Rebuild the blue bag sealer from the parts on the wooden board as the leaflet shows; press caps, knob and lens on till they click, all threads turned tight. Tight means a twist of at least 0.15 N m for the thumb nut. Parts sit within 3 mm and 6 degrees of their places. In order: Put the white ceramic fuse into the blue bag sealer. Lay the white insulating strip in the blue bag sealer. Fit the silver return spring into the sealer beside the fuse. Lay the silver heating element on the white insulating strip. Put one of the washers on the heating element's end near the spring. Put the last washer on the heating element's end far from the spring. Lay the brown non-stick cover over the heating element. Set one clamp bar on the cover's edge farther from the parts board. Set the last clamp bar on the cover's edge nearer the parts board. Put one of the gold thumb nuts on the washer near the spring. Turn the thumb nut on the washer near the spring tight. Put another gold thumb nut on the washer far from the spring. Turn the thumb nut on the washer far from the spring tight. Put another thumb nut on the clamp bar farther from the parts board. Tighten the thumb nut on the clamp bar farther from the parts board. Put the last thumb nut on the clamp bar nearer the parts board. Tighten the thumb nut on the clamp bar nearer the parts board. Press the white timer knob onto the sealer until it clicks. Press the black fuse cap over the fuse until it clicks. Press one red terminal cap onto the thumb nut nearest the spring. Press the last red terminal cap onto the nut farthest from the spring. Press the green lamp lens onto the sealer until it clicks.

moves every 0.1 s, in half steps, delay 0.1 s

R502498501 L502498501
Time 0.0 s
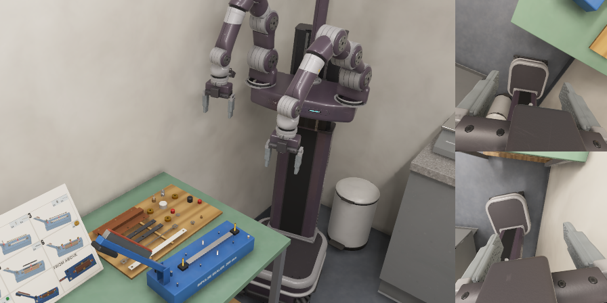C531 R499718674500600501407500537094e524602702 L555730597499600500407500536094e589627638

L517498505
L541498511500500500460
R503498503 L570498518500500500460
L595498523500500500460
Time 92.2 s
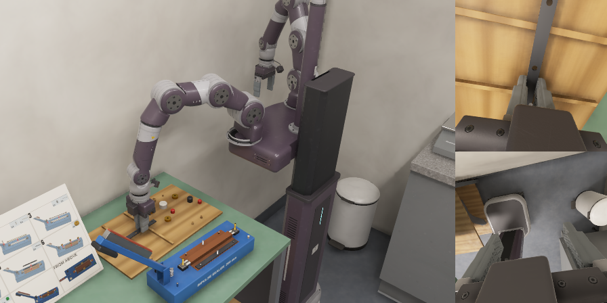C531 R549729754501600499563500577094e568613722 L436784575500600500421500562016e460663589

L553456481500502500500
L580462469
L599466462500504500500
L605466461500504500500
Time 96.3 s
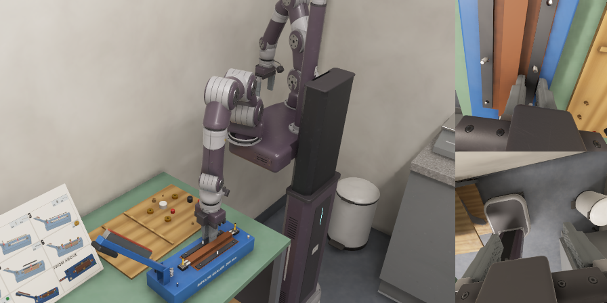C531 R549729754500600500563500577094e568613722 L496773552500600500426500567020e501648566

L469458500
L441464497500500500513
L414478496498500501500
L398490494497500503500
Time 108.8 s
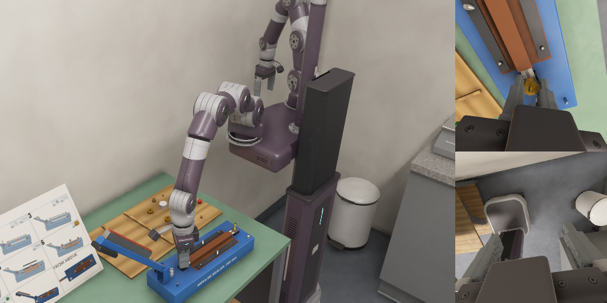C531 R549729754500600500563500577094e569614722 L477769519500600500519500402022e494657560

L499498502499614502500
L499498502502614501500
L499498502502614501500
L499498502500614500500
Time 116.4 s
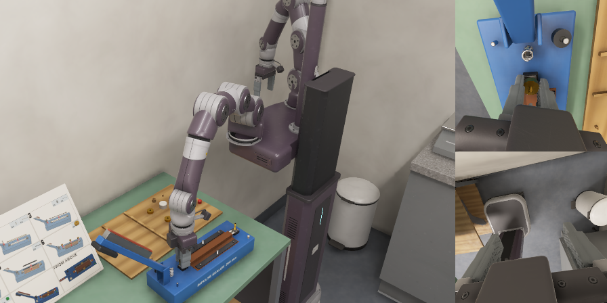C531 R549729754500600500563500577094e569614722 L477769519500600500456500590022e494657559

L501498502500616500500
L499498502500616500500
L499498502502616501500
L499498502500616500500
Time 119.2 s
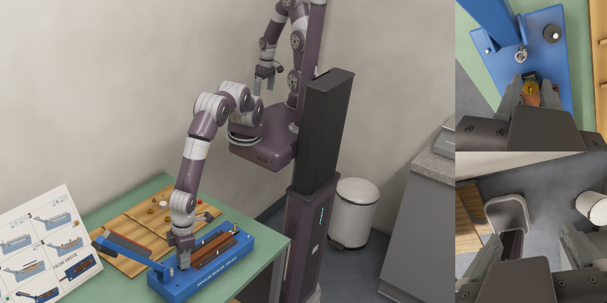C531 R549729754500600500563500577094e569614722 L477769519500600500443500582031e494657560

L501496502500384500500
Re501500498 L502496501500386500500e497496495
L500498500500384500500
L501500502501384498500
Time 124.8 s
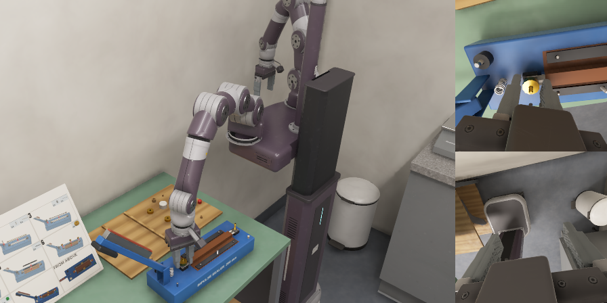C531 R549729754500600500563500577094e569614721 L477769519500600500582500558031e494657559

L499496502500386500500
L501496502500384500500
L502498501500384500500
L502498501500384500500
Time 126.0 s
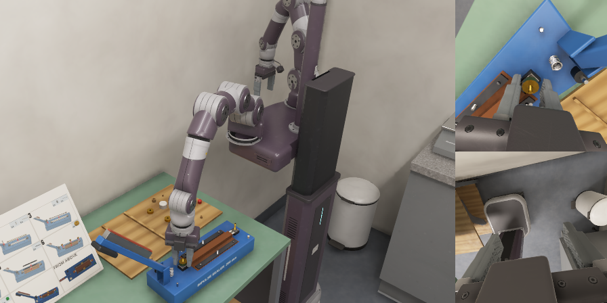C531 R549729754500600500563500577094e569614721 L477769519500600500400500503031e494657559

L499496502498386499500
L501496502500386500500
L501498502500386500500
L502498501498384499500
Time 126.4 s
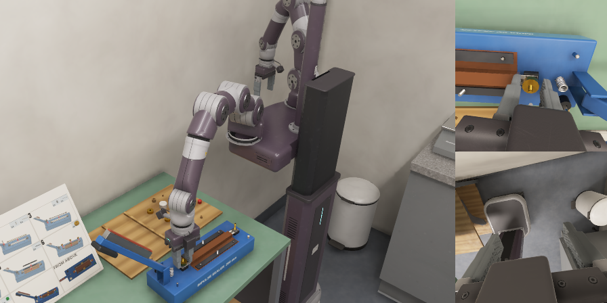C531 R549729754500600500563500577094e569614721 L477769519500600500431500428031e494657560

L500498500498386499500
L499498502500384500500
L501498502500384500500
L501498502498390499495
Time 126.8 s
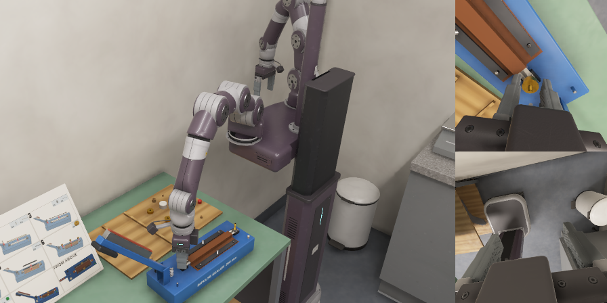C531 R549729754500600500563500577094e569614721 L477769519500600500507500400031e494657560

L501498502498426499500
L501498502500468500495
L500498500500498500500
L499498502500518500495
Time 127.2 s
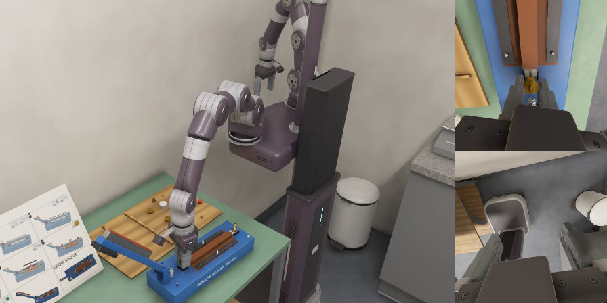C531 R549729754500600500563500577094e569614721 L477769519500600500558500418023e494657560

L499498502500558500500
L499498502500594500500
L499498502499610502500
L499498502499614502500
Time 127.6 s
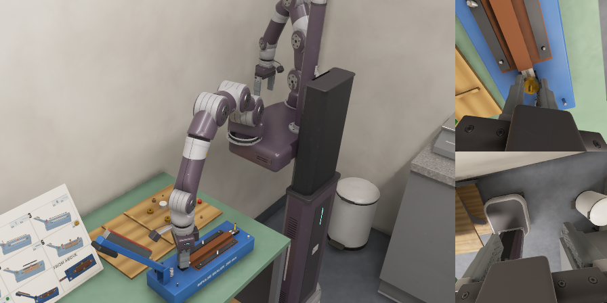C531 R549729754500600500563500577094e569614721 L477769519500600500524500403022e494657560

L499498502502616501500
L499498502502616501500
L499498502500616500500
L499498502500616500500
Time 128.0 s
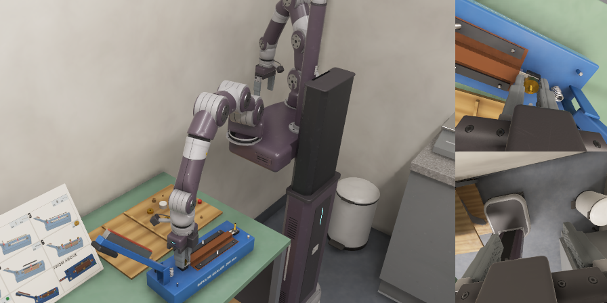C531 R549729754500600500563500577094e569614721 L477769519500600500436500423022e494657560

L499498502502616501500
L499498502502616501500
L499498502500614500500
L499498502499614502500
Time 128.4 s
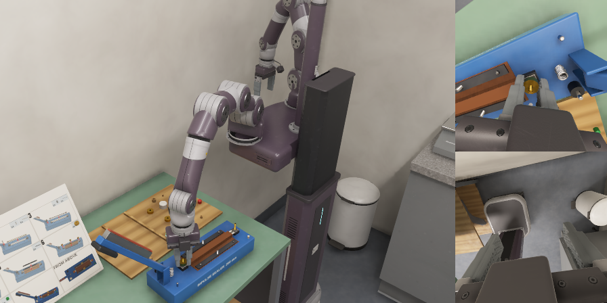C531 R549729754500600500563500577094e569614721 L477769519500600500401500486022e494658560

L499498502499616502500
L499498502502614501500
Re501500498 L499498502502614501500e498496493
L499498502500616500500
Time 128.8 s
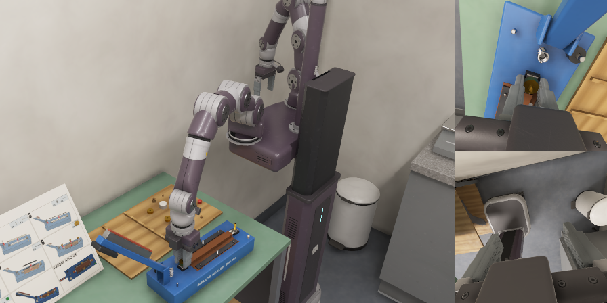C531 R549729754500600500563500577094e569614721 L477769519500600500430500571022e494657559

L499498502499616502500
L499498502499616502500
L499498502500616500500
L499498502500616500500
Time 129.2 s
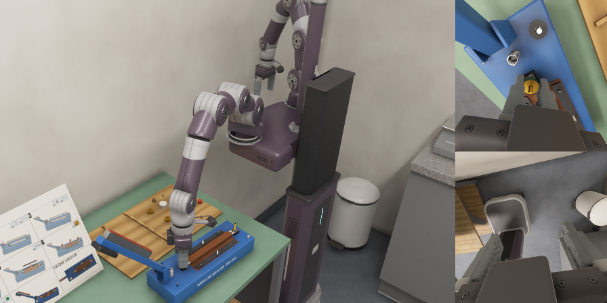C531 R549729754500600500563500577094e569614721 L477769519500600500496500600022e494657559

L499498502500616500500
L499498502502614501500
L499498502502616501500
L499498502500616500500
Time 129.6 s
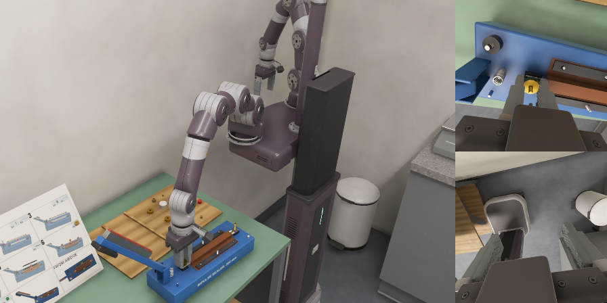C531 R549729754500600500563500577094e569614721 L477769519500600500571500570022e494657559

L499498502499616502500
L499498502499608502500
L499498502500570500500
L499498502500526500500
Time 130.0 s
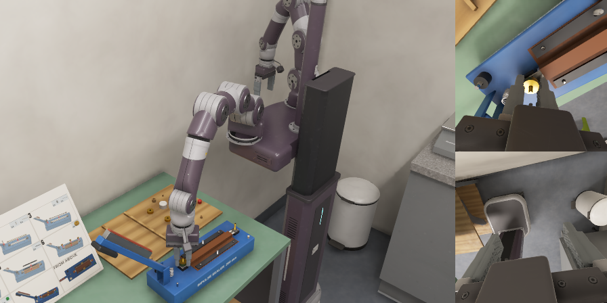C531 R549729754500600500563500577094e569614721 L477769519500600500600500495022e494657559

hold
hold
L499498502500496500510
L499498502500486500509
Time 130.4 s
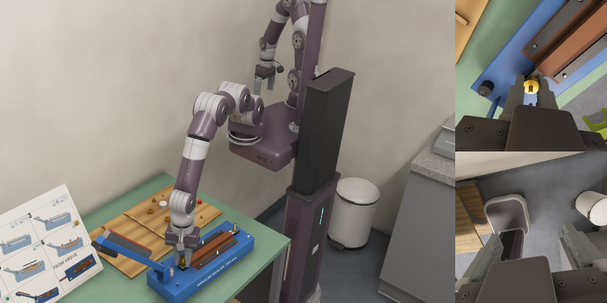C531 R549729754500600500563500577094e569614721 L477769519500600500599500484022e494657559

L501498502500448500500
L501498502500408500500
L501498502500388500500
L501498502500386500500
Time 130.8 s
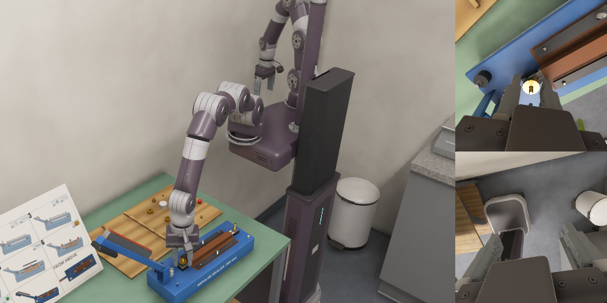C531 R549729754500600500563500577094e569614721 L477769519500600500598500519031e494657559

L501498502498384499500
L502498501498384499500
L500496500500384500500
L500496500500384500500
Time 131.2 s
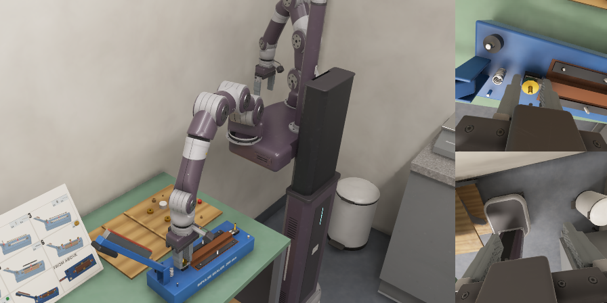C531 R549729754500600500563500577094e569614721 L477769519500600500552500585031e494657559

L501498502500384500500
L501498502500384500500
L501498502500384500500
L501498502501384498500
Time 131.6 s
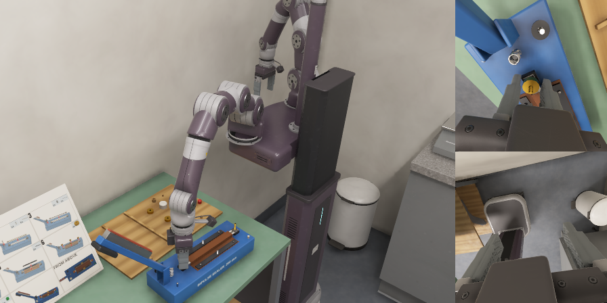C531 R549729754500600500563500577094e569614721 L477769519500600500472500596031e494657559

L499498502501384498500
L499498502498384499500
L501498502498384499500
L501498502500384500500
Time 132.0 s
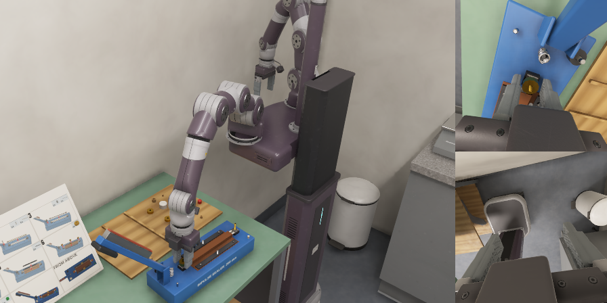C531 R549729754500600500563500577094e569614721 L477769519500600500410500543031e494657560

L501498502500386500500
L501498502500386500500
L500498500498384499500
L500498500498384499500
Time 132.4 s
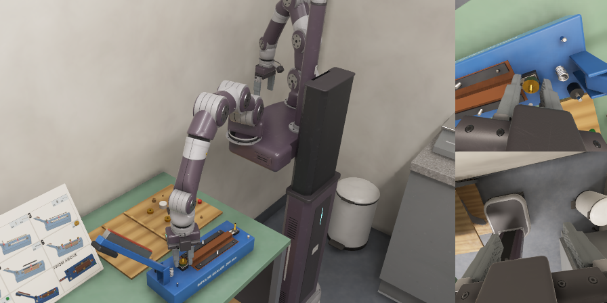C531 R549729754500600500563500577094e569614721 L477769519500600500408500462031e494657560

L499496502498386499500
L501496502500384500500
L501498502500386500500
L501498502498384499500
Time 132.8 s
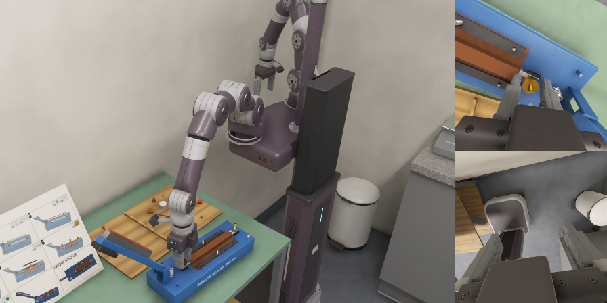C531 R549729754500600500563500577094e569614721 L477769519500600500466500406031e494657560

L499498502498384499500
L501498502498392499493
L501498502500428500500
L501498502500466500493
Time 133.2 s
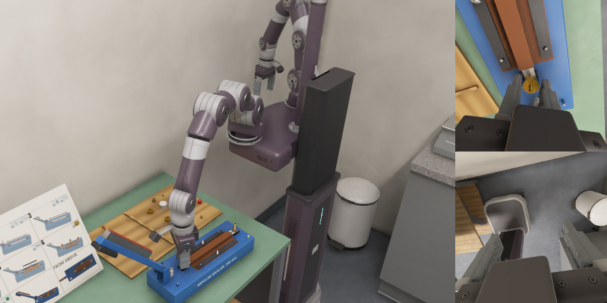C531 R549729754500600500563500577094e569614721 L477769519500600500545500411025e494657560

L501498502500498500500
L501498502500518500500
L501498502500552500500
L501498502500584500493
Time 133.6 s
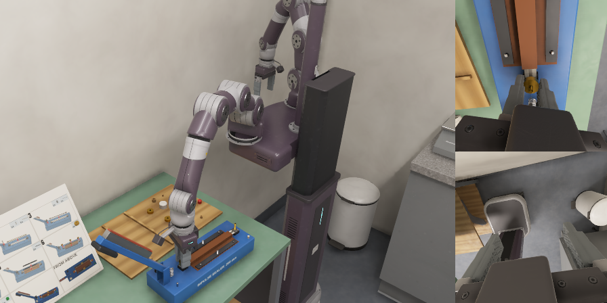C531 R549729754500600500563500577094e569614721 L477769519500600500550500413022e494657560

L501498502500602500504
L501498502500604500500
L501498502500604500500
L501498502502604501500
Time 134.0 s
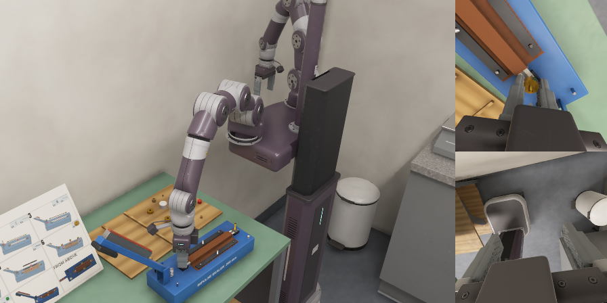C531 R549729754500600500563500577094e569614721 L477769519500600500490500400022e494657560

L501498502502604501500
L501498502502604501500
Re501500498 L499498502502604501500e498496493
L499498502502604501500
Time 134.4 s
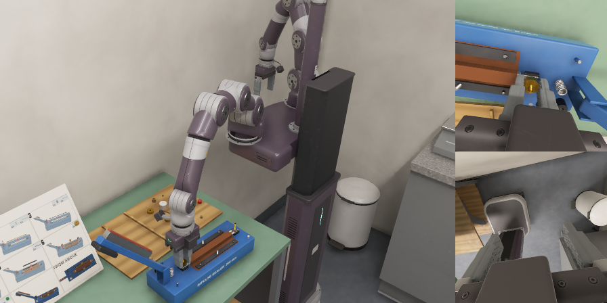C531 R549729754500600500563500577094e569614721 L477769519500600500419500442022e494657559

L501498502500604500500
L501498502500606500500
L499498502500604500500
L499498502500604500500
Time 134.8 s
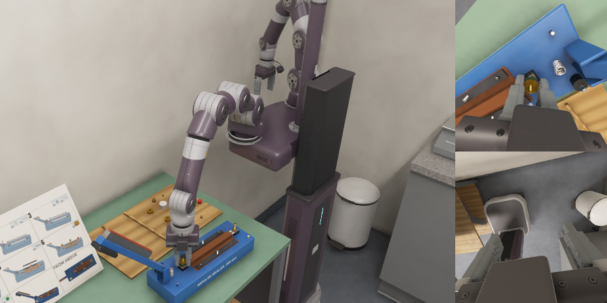C531 R549729754500600500563500577094e569614721 L477769519500600500400500504022e494657559

L499498502502606501500
L499498502502606501500
L499498502500604500500
L499498502499600502500
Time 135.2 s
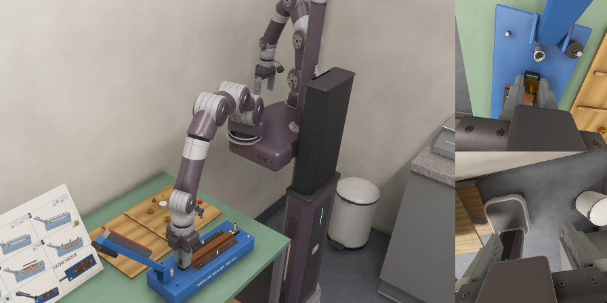C531 R549729754500600500563500577094e569614721 L477769519500600500430500572022e494657559

L499498502499586502500
L501498502500564500500
L501498502500538500500
L499498502500516500500
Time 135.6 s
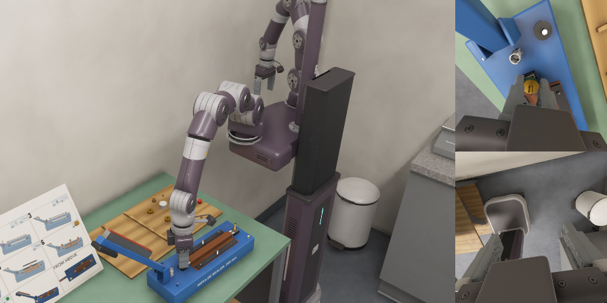C531 R549729754500600500563500577094e569614721 L477769519500600500482500598023e494657559

L501498502500506500504
hold
hold
hold
